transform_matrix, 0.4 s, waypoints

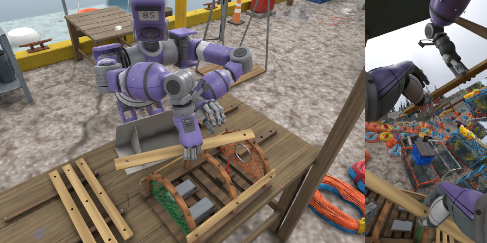R 645 -129 362, -29 11 -95, 94 -17 -31, 31, tips 15 23 125, 22 68 125, 5 69 125, -13 69 122. L 606 -12 369, 94 -16 -31, -31 2 -95, 28, tips 15 -25 124, 21 -68 126, 4 -68 125, -12 -69 122. Base. Camera 1137 -461 962, -65 40 -64, 50 86 2
right matrix: 0.193 0.936 -0.293 0.645 0.980 -0.168 0.108 -0.129 0.052 -0.308 -0.950 0.362; gripper: 0.031; thumb: 0.015 0.023 0.125; index: 0.022 0.068 0.125; middle: 0.005 0.069 0.125; ring: -0.013 0.069 0.122
left matrix: -0.161 -0.308 0.938 0.606 -0.986 0.016 -0.164 -0.012 0.036 -0.951 -0.306 0.369; gripper: 0.028; thumb: 0.015 -0.025 0.124; index: 0.021 -0.068 0.126; middle: 0.004 -0.068 0.125; ring: -0.012 -0.069 0.122
base: 0.000 0.000 0.000

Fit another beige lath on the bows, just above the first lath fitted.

right matrix: 0.194 0.936 -0.292 0.645 0.980 -0.169 0.109 -0.129 0.052 -0.308 -0.950 0.362; gripper: 0.016; thumb: 0.016 0.040 0.120; index: 0.021 0.058 0.123; middle: 0.004 0.064 0.124; ring: -0.013 0.068 0.121
left matrix: -0.173 -0.297 0.939 0.646 -0.985 0.029 -0.172 -0.019 0.024 -0.954 -0.298 0.357; gripper: 0.022; thumb: 0.015 -0.030 0.124; index: 0.021 -0.064 0.126; middle: 0.004 -0.065 0.125; ring: -0.012 -0.065 0.122
